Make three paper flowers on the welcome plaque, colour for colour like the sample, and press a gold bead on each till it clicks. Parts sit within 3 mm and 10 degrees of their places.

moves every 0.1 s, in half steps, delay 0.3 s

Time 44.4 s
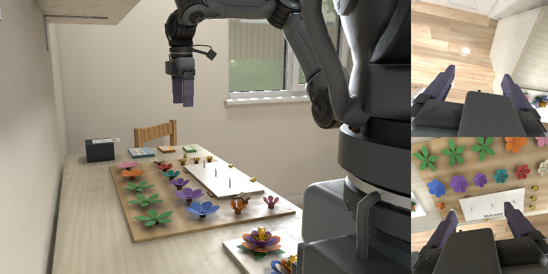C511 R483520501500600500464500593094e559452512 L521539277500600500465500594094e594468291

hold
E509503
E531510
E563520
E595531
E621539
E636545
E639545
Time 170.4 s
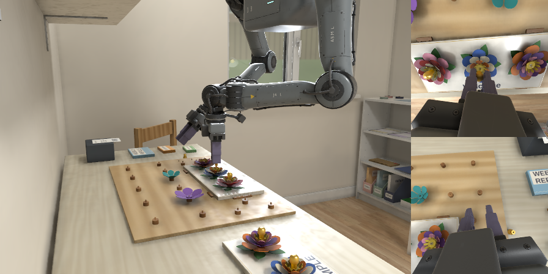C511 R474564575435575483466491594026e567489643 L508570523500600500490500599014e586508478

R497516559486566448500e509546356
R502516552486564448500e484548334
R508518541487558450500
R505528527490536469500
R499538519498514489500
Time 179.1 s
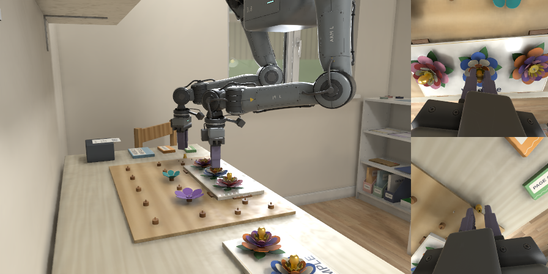C511 R476576598500600500527500596022e564503600 L508574523500600499490501600014e586508478

R501532496
R500528500500498500478 L499500502502500501511
R500516500
hold
hold
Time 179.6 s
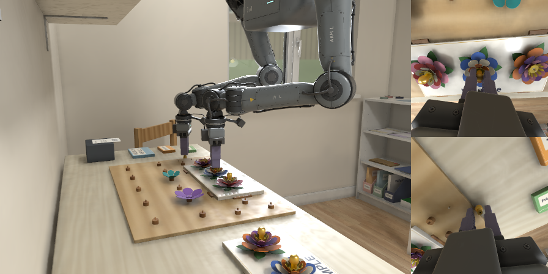C511 R477582597500600500508500600022e564503602 L508574523500600500490500600014e586508478

hold
hold
hold
hold
R500482500 L501474498
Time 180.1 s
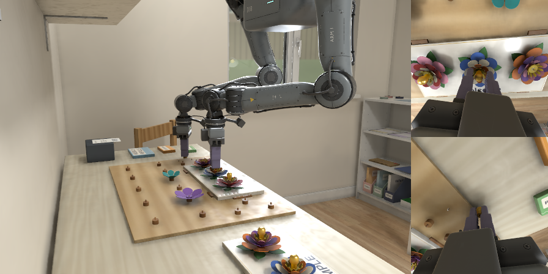C511 R478584597500600500508500600009e564503602 L508574523500600500490500600025e586508479

R500458500 L501450498
R499436497 L494448498502508507500
R498424493501500503500 L487462495502516518500
R496436471503494510500 L480476490504528529500
R495456445502486518500 L475488486507538539500
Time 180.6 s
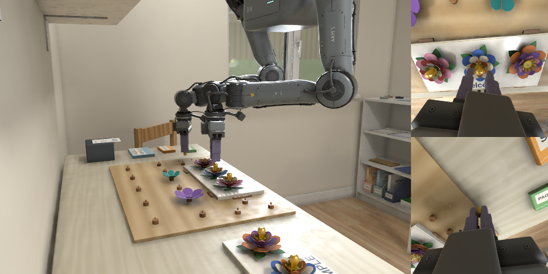C511 R478578597500600500508500600009e565503601 L507567523499600501491499600025e587508479

R492472418494478532500 L471490487508544546500
R492480397486472542500 L469486486510548548503e512470400
R496482392476468547500 L471484487511550549500e510464399
R498482397465466547500 L472482489511552549500
R501480400459466542500 L477480487511552549500
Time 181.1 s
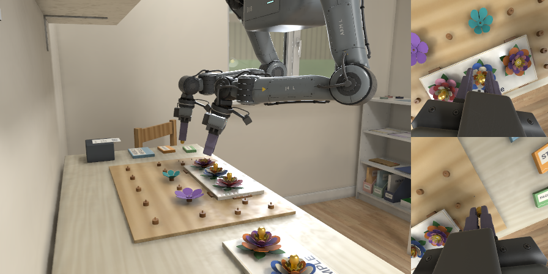C511 R476564583482598497496502600009e570499613 L501561520467594512525497597025e591505462

R501478406455466539500e516480521 L480478486511552551500
R503476413453464534500e492488533 L480476486511552551500
R508476417452462527500 L482474487513552552500
R509474418448460519500 L485472484513550552500
R513472421448456513500 L487470482512548554500
